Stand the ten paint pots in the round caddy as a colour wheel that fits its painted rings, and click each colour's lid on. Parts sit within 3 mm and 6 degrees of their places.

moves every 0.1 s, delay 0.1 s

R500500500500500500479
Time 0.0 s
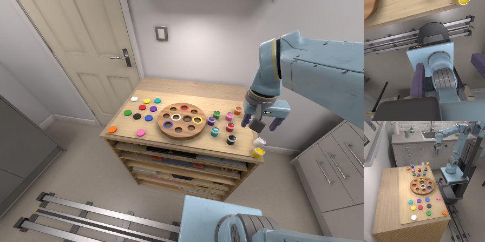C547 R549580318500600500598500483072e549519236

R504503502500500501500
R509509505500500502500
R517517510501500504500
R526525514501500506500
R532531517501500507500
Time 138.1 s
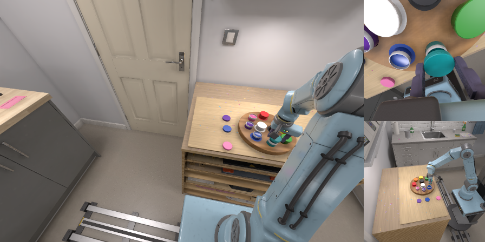C547 R603627342500600500586500449046e567527288

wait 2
R500506500
R501511500
R501512501
R500510501500501500500
R500509500
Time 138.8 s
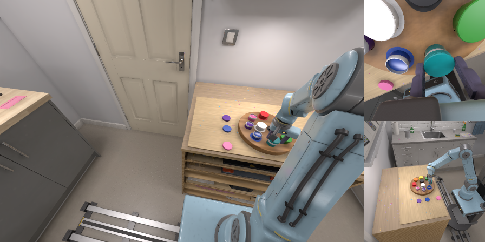C547 R604632343500600500586500449046e568528291

R500508500
R500507500
R500508500
R500509500
hold
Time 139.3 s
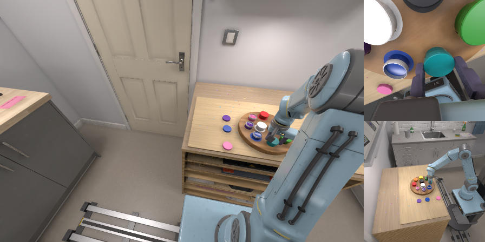C547 R604633343501600500586499449046e568529292

hold
R500504500
R500501500500500502511
R500500500
hold
hold
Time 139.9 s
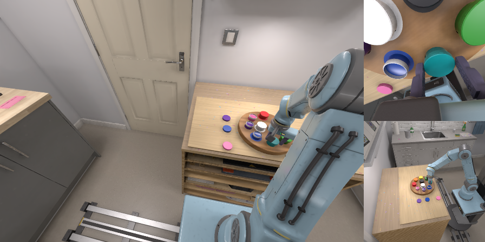C547 R604633343500600499586500449057e568529291

R500498500
R500491500
R498482501
R495474503500498500500
R490471506500497500500
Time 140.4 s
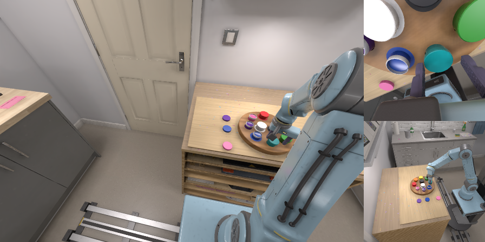C547 R603626343500600500586500449057e566527288

R477478513500496500500
R463488521500494500500
R456500526500493500500
R455508526500494500500
R454514526500494500500
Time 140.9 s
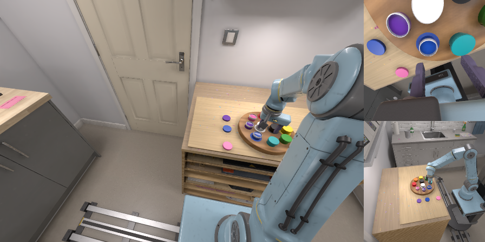C547 R586620352500600500591500458057e560526289

R455517526500493500500
R456521525500493500500
R458523524500494500500e483512525
R465524520501495500500
R472523517501495500500
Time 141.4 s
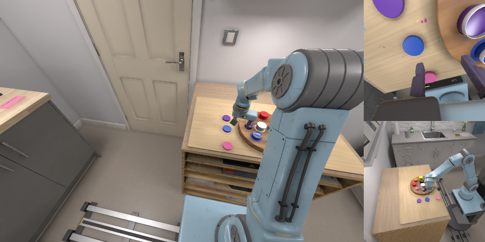C547 R561632366500600500595500470057e552532301

R484518510
R492513504500498500500
R497507501
hold
hold
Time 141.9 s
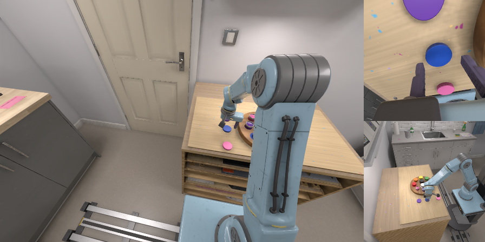C547 R556638369500600500596500473057e550535306

hold
R500505500
R501510499
R501512499
R500510500
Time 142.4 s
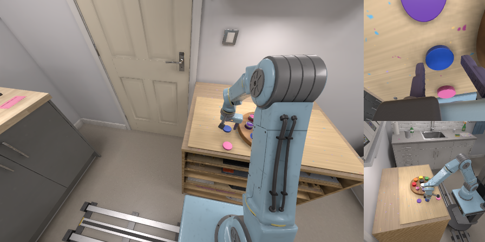C547 R556642369500600500596500473057e550536308

R500507500
R500505500
hold
hold
R500499500500500500460
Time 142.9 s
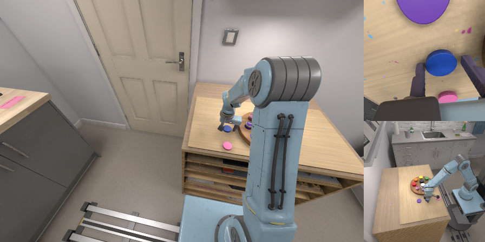C547 R556644369500600500596500473057e550537309

R500500500500500500460
R500500500500500500460
R500500500500500500460
R500500500500500500490
R500500500500500500490
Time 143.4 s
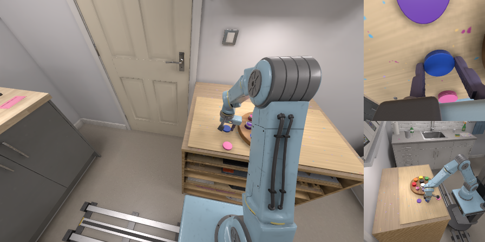C547 R556644369500600500596500473046e550537309

R500499500500500500490
R500492500
R502484499500499500500
R509477494500496500500
R518475488500492501500
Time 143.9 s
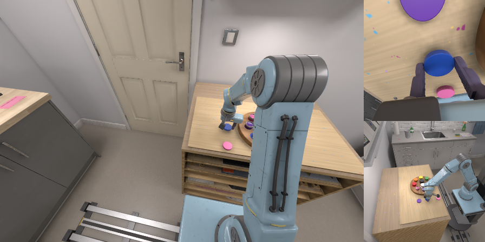C547 R559636367500600500597500477046e551534305

R530476480500490501500
R538479476500488500500
R541483473500488500500
R541487472499488500500
R538491475499489500500
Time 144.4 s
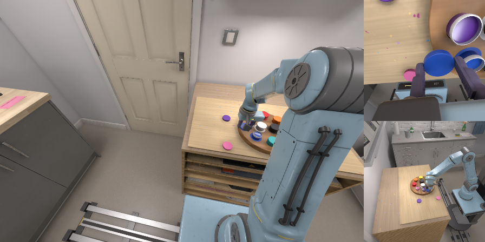C547 R577627355500600500600500497046e560528292

R531496480500491500500
R521501486500494500500
R513503492500496499500
R505503497
hold
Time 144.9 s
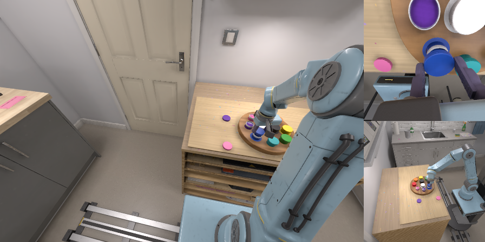C547 R588627349500600500600500508046e564526288

hold
hold
R501505500
R501510500
R501512500
R500510500
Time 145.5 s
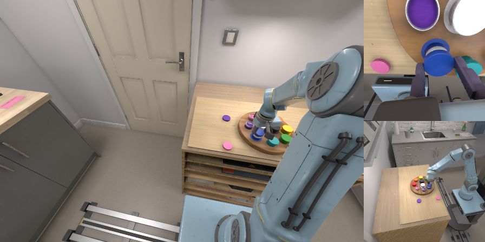C547 R588630349500600500600500507046e564527290

R500509500
R500508500
R500507500
R500508500
hold
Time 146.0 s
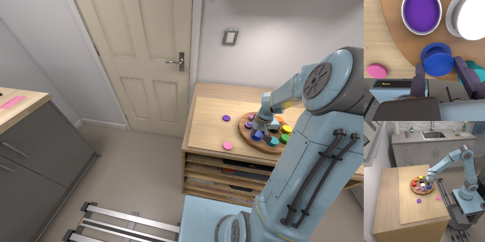C547 R588633349501600500600499507046e565528292

R500508500
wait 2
R500504500
R500501500500500502511
R500500500
hold
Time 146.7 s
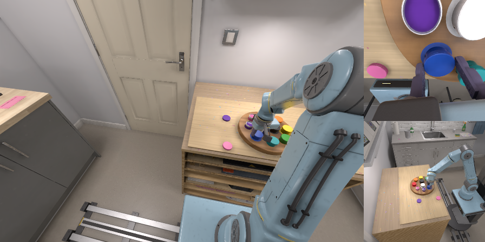C547 R588633349500600500600500507057e565528291

hold
R500498501
R500490500
R498482501
R494480506
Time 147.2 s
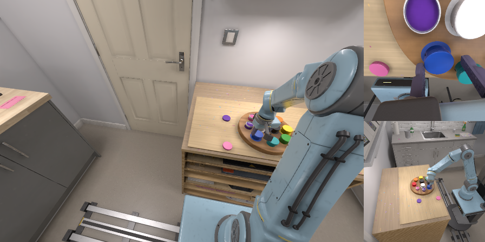C547 R588629349500600501600500507057e564527289

R490483514
R481490527
R473498539
R469506546
R468509546
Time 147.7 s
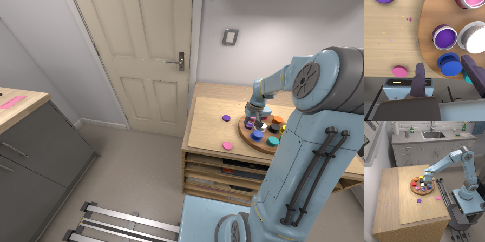C547 R576625365500600500600500507057e561530297

R468512545
R469517543
R474521537
R480523530500500500500
R488520518
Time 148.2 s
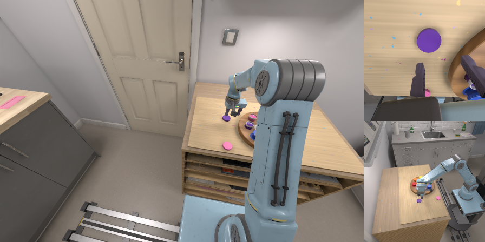C547 R561635387500600500600500507057e556542315

R495515507
R498507501
hold
R500500500
hold
R501501500
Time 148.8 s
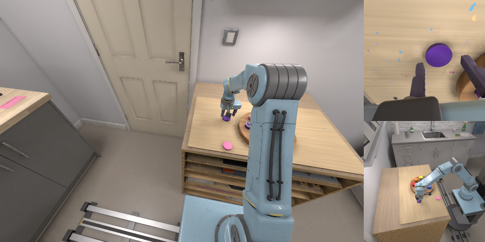C547 R560638388500600500600500507057e555545318

R501505500
R500510500
R500512500
R500511500
R500507499
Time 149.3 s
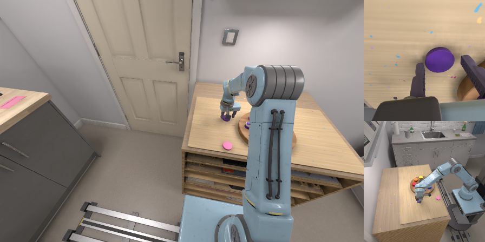C547 R560643388500600500600500507057e556546320

R500504500
R500502500
hold
R500500500500500500460
R500500500500500500460
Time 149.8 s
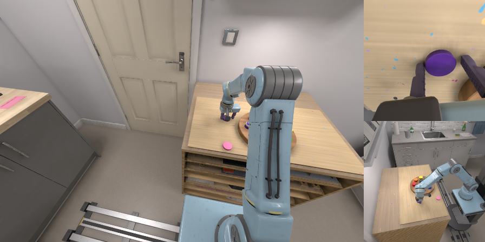C547 R560644388500600500600500507056e556547320

R500500500500500500460
R500500500500500500460
R500500500500500500490
R500500500500500500490
R500499500500499500490
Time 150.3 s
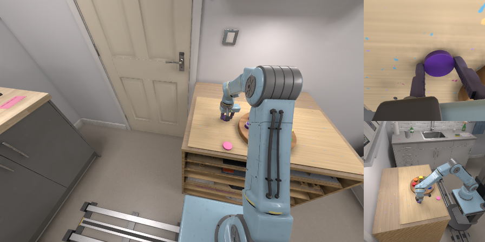C547 R560644388500600500600500507045e556547320

R500492499500498500500
R502484498500497500500
R509476491500492500500
R517472483500487500500
R525473475500484500500
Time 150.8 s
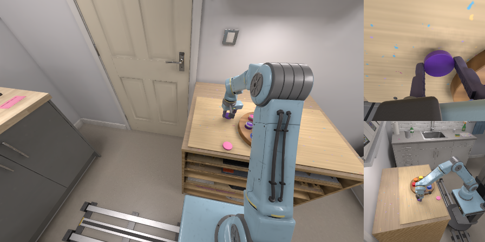C547 R564634384500600500598500519045e558541314

R529478471499483500500
R532484469499483500500
R532488468500483500500
R529492471500485500500
R524497476500488500500
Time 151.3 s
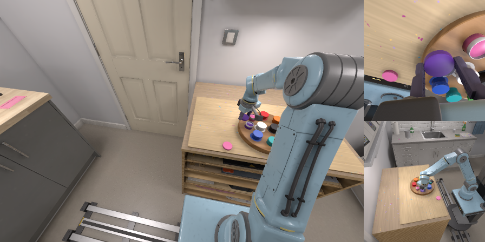C547 R581626367500600500586500550045e566532299

R516502484500492500500
R510504491500495500500
R504503497
hold
hold
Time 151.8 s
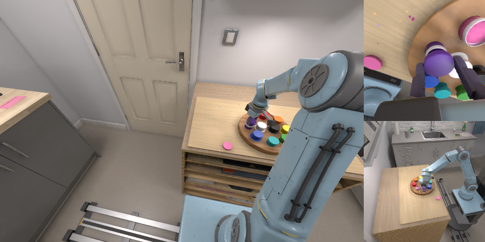C547 R585627363500600500583500556045e568531297

hold
R500506500500499500500
R500511500
R500512500
R500510500
R500508500
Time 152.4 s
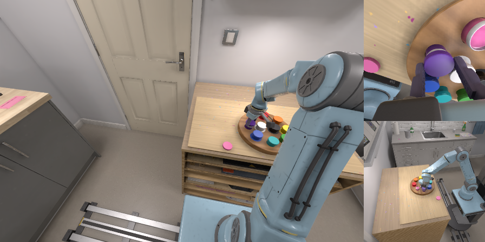C547 R585631363500600500582500557045e569533299

R500508500
R500507500
R500509500
hold
hold
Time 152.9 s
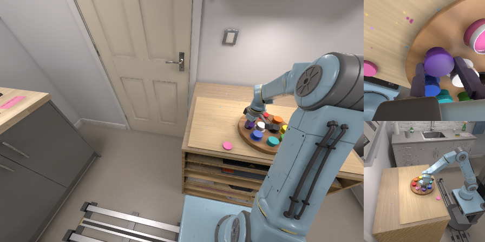C547 R585633364501600501582499557045e569533300

R500504500
R500501500499500501512
R500500500
hold
hold
R500498500
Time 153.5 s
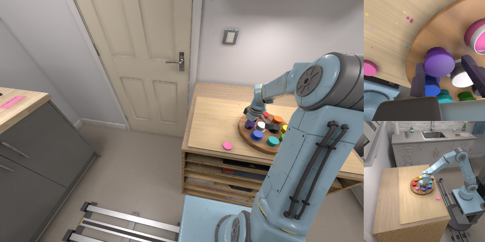C547 R585633363500600500582500557058e569533299

R500492500
R499483499500501500500
R497470498500505500500
R495461497500509500500
R488465492500511500500
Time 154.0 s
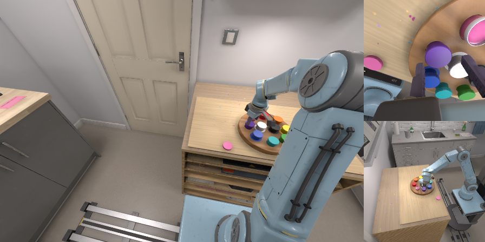C547 R584621362500600500586500551058e566529293

R480476486500513500500
R470493480500515500500
R464507476500516500500
R462519475499517501500
R463526475499517501500
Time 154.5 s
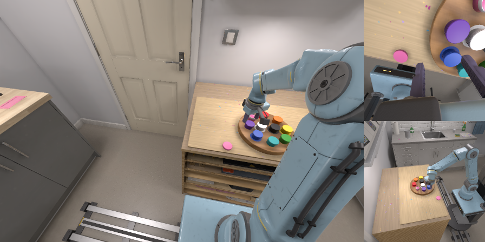C547 R568618352500600500597500524058e558524283

R465531476500517500500
R468532478500517500500
R473530482500516500500
R480527486500513500500
R487520491500509500500
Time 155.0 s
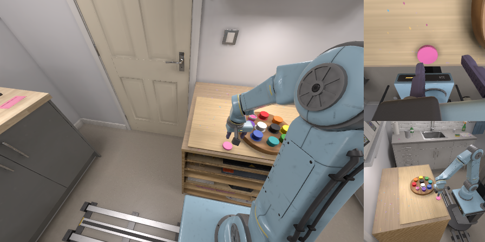C547 R552635341500600500600500495058e553524284

R493512496500505500500
R497506498
hold
hold
hold
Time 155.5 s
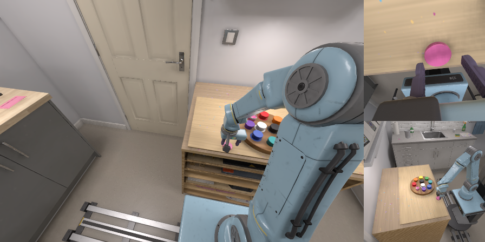C547 R550638339500600500600500490058e552525286

R499505501
R499510502
R499512502
R500511500
R500508500
R500504500
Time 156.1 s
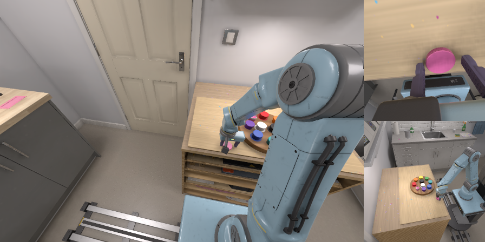C547 R550643340500600500600500491058e552527291

R500502500
hold
hold
R500500500500500500460
R500500500500500500460
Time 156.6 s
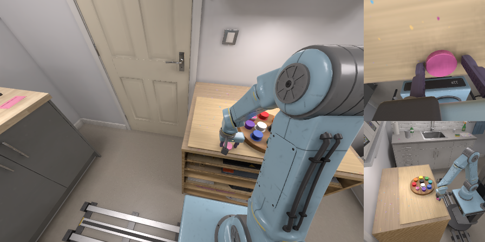C547 R550644340500600500600500491056e552527291

R500500500500500500460
R500500500500500500460
R500500500500500500490
R500500500500500500490
R500498500500500500490
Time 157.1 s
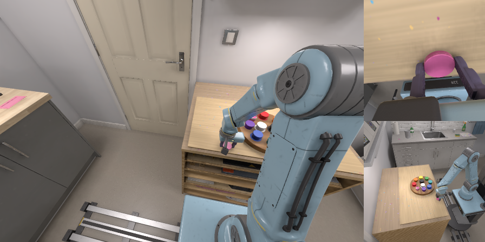C547 R550644340500600500600500491046e552527291

R501492501500501500500
R503484503
R512477511500503500500
R522474521500505500500
R530476529499505500500
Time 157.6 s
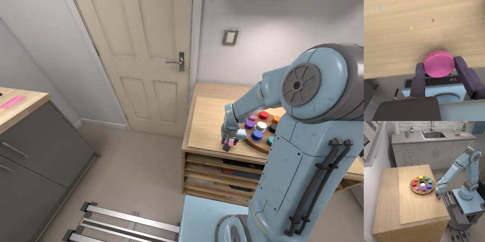C547 R553636343500600500599500487046e554525287

R533480533500505500500
R535484535500506500500
R536486535500506500500
R537489535500506500500
R537491535500506500500
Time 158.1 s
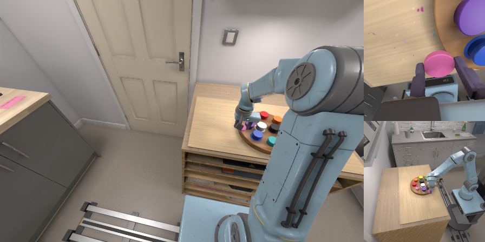C547 R574626363500600499597500476046e560530297

R537494536501506500500
R536497536501506500500
R531500531500505500500
R526504525500504500500
R517507516
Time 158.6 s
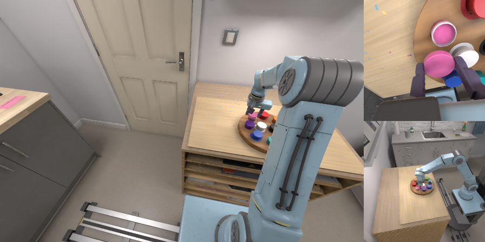C547 R590624380499600499594500467046e568540310

R509508508501502499500
R502505503
R500501501500500500500
hold
hold
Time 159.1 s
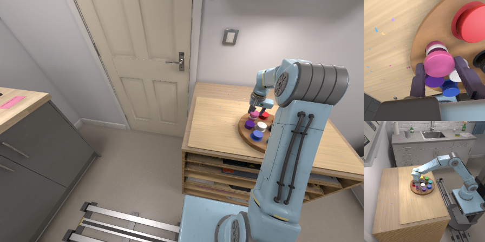C547 R594627383500600500594500465046e570542313

R500507500
R501512500
R501513500
R500510500
R500509500
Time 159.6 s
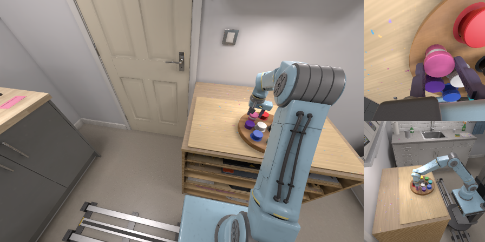C547 R594631383500600500594500465046e570544314

R500508500
R500507500
R500509500
R500509500
hold
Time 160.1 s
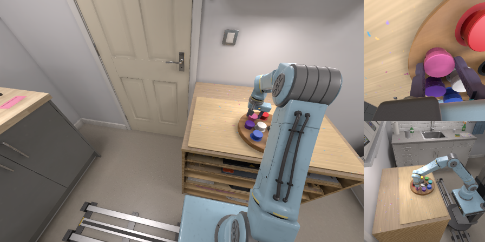C547 R594633384501600500594499465046e570544315

hold
R500505500
R500501500500500501511
R500500500
hold
hold
